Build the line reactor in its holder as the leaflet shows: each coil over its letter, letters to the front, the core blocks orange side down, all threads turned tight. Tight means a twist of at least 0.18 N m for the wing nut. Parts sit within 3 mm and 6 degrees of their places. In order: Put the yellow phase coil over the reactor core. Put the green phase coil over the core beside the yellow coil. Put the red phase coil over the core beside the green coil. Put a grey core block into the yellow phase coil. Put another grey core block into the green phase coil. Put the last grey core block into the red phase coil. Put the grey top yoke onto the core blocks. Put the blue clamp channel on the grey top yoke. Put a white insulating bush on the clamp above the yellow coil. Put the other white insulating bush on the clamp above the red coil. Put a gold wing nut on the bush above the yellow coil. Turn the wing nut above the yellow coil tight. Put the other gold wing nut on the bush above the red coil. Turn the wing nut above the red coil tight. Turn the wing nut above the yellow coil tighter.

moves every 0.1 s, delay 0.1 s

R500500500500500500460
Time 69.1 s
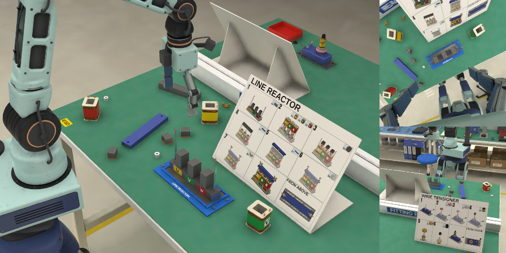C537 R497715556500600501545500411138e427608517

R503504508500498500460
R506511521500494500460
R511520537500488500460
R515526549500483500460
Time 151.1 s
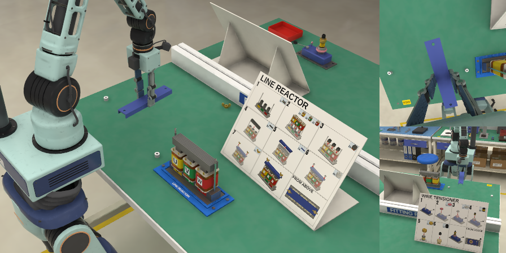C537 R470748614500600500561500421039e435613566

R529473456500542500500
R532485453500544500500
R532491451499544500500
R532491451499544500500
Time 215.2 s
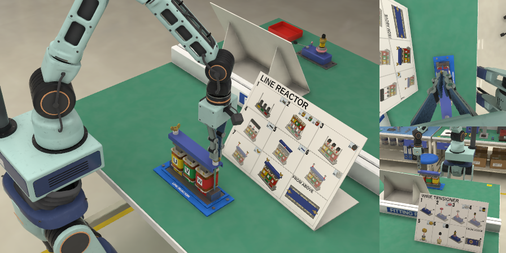C537 R522746538500600501432500426003e458618549

R501500498500518500500
R501500498500518500500
R501500498499518500500
R501500498499518499500
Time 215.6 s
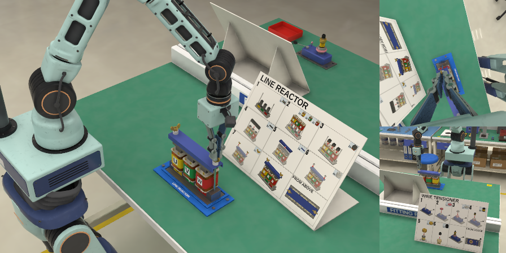C537 R522746538500600501416500446004e458618551

R501500498500518499500
R500500500500495500500
hold
hold
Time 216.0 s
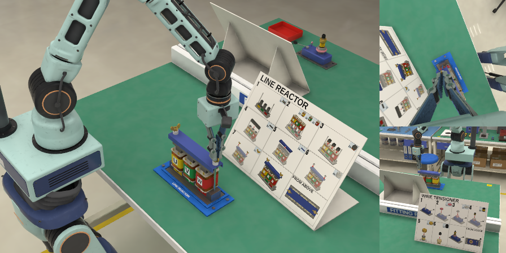C537 R522746537500600501413500451003e458618552

hold
hold
R500500500500502500500
R500500500500504500500
R500500500500505500500
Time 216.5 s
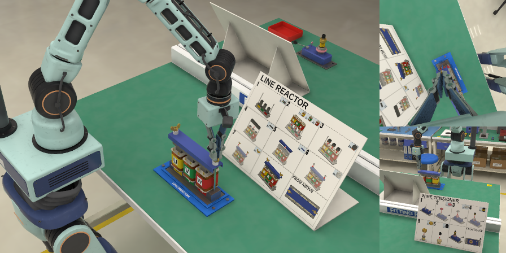C537 R522746537500600501412500452003e458618552

R500500500500506500500
hold
hold
R500500500500502500514
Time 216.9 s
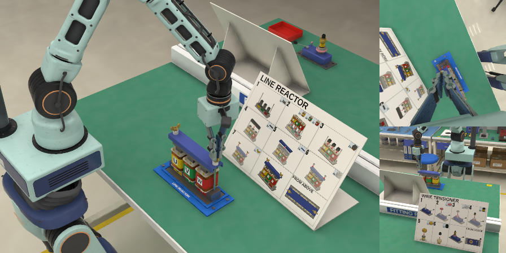C537 R522746537500600501410500456004e458618552

hold
hold
hold
hold
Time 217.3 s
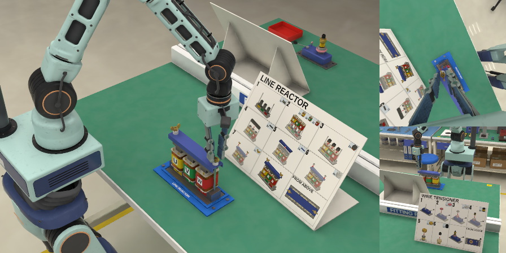C537 R522746537500600501410500457020e458618552

hold
R498488502
R495477506500497500500
R486479517500481500500
R478489527500463501500
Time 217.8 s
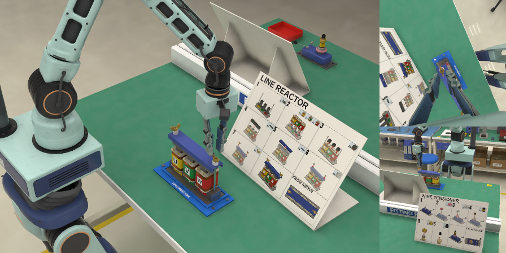C537 R520740540500600501412500452020e454616552

R476496529500455500500
R478500527500453500500
R479502525500452501500
R480503525500452501500
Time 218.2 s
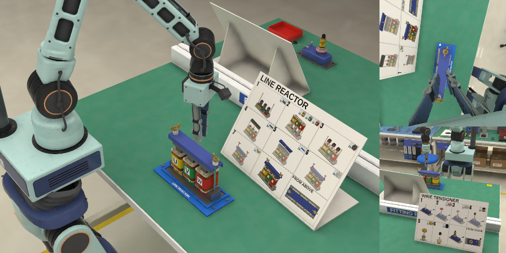C537 R510738552500600500462500407020e444612549

R479503525500452500500
R477503526501453500500
R477503528501457500500
R477505528500464501500
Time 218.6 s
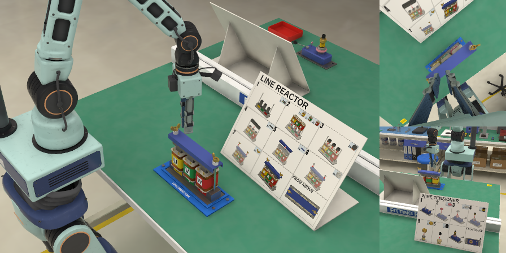C537 R499740565501600500540500408020e438609548

R480507524500478501500
R487508516
R493505508501499500500
hold
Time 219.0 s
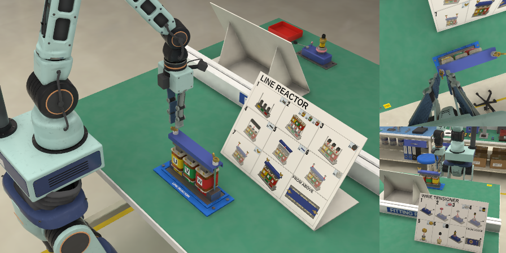C537 R493742572500600500557500418020e437609550

hold
hold
hold
hold
hold
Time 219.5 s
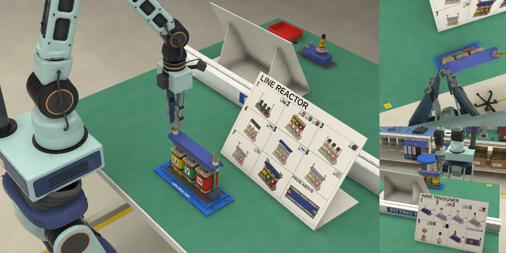C537 R493742573500600500557500418020e436609550

R501505500500501500494
R501510501
R500509501
R500505500
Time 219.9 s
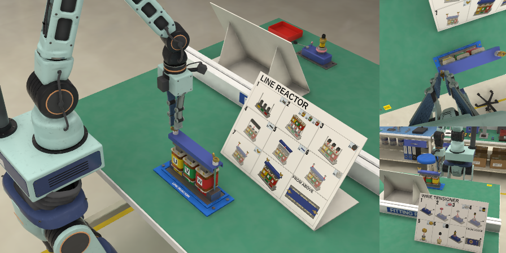C537 R493745573500600500556500417014e438610551

hold
R500501500
R500500500500500500486
hold
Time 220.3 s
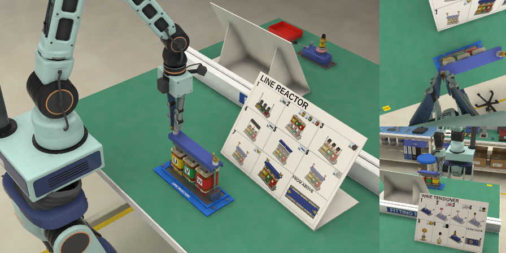C537 R493746573500600500556500417013e439610551

hold
hold
hold
hold
R500501500500519500500
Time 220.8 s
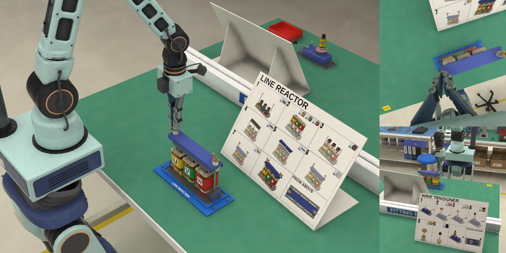C537 R493746573500600500556500417003e439610551

R500501500500539500500
R500501500500546500500
R501501500500547500500
R501501500500547500500
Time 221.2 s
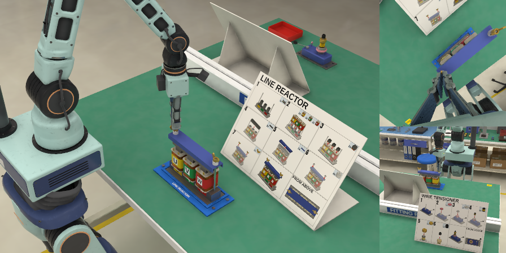C537 R493746573500600500514500401003e439610552

R501501500500547500500
R501501500500547500500
R501501500500547500500
R501501500500547500500
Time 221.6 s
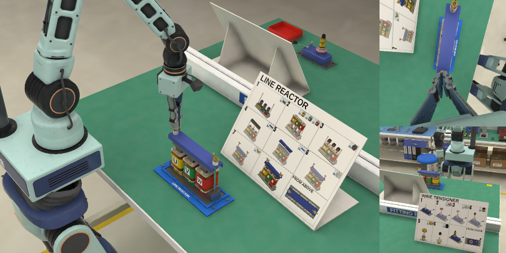C537 R493746573500600500447500415003e438611555

R501501500500547500500
R501501500500546500500
R501501500500546500500
R501501500500535499500
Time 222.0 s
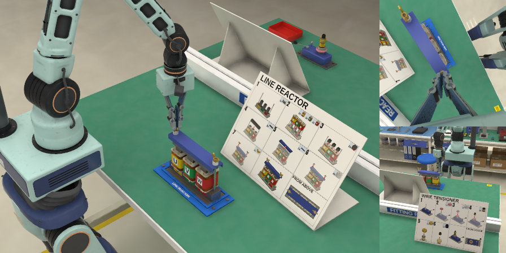C537 R493746573499600500403499476003e437611557

R501501501500523499500
R501501501500517500500
R501501501500517500500
R501501500500517500500
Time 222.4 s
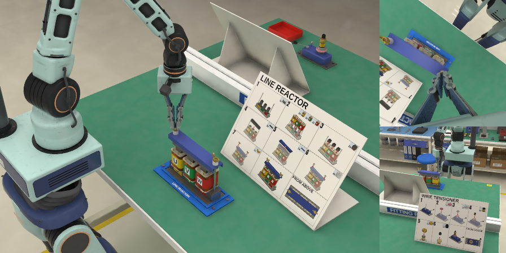C537 R493746573499600501400499507003e437611558

R501501500500516499500
R501501500500516499500
R501501501500516500500
R501501500500516500500
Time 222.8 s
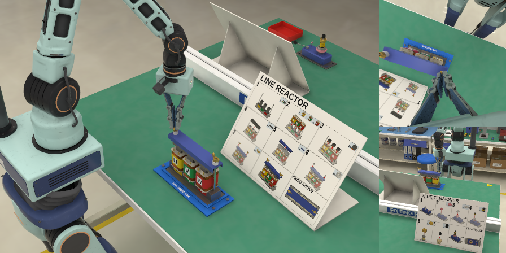C537 R493746573500600501405500530003e436611559

R501501500500517500500
R501501500500517500500
R502501500500516500500
R501501500500511500500
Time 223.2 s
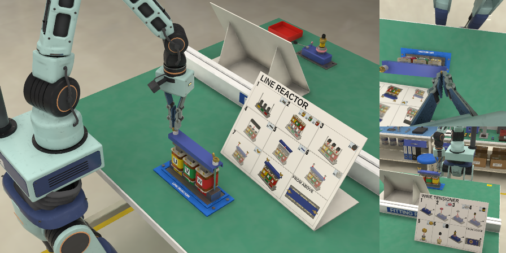C537 R493746573499600501416499554003e436611560

R502501500499506499500
R502501500499504499500
R502501500500504500500
R502501500500504500500
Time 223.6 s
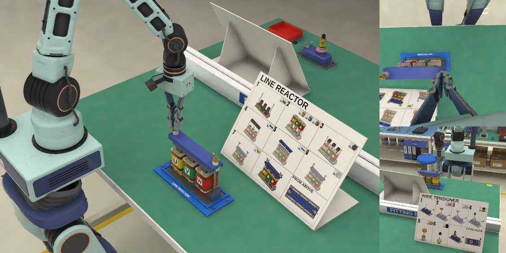C537 R493746573500600501421499561003e436611561

R502501500500503500500
R502501500500504500500
R502501500500505499500
hold
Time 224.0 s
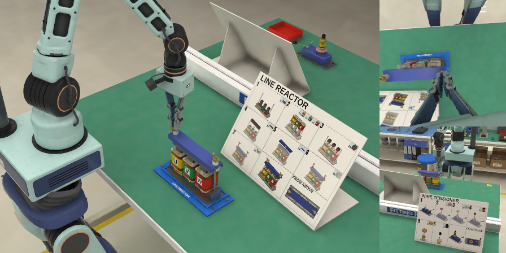C537 R493746573499600501424499564003e436611561

hold
R500500500500500500500
hold
hold
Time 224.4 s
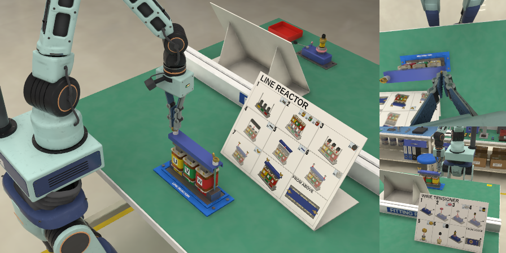C537 R493746573500600501424499565003e435611561

hold
R501500500500501500514
hold
hold
hold
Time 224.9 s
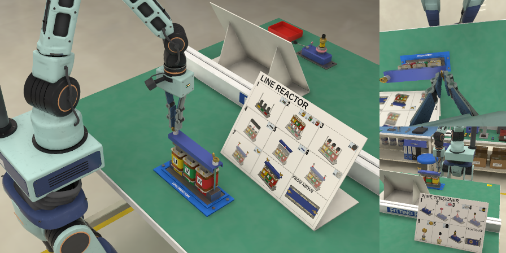C537 R493746573500600501424499565015e435611561

hold
hold
R500485500500501500540
R498469498500501500540
R490458492500500500540
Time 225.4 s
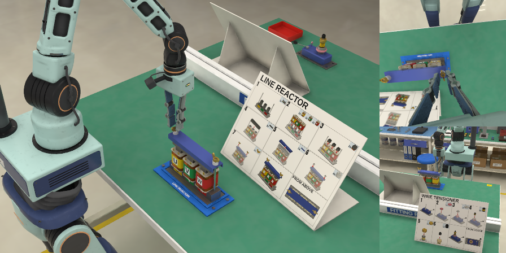C537 R493744573500600501425499566022e434611559

R482456485500500500540
R478466482500500500540
R480478483500500501540
R488490491499500501540
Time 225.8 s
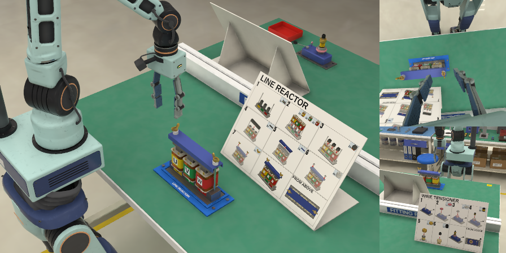C537 R487726567501600501425500566074e421606536

R496498497499500501540
R500500500499500501536
hold
hold
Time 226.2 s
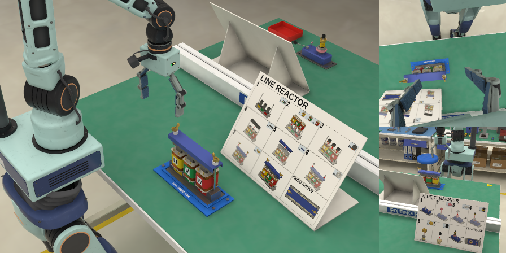C537 R484724565500600501425499566130e418606531

hold
hold
hold
hold
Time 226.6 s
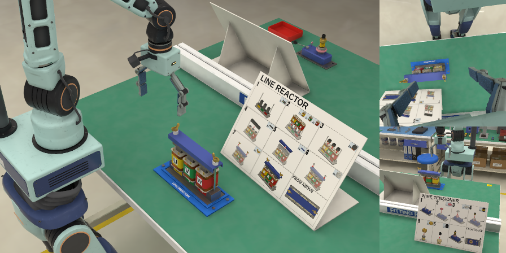C537 R484724565500600500425499566138e418606531

hold
hold
hold
hold
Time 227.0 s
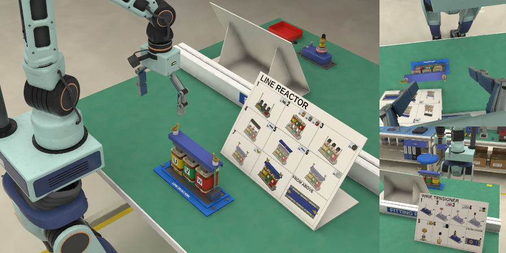C537 R484724565500600500425499566138e418606531

done
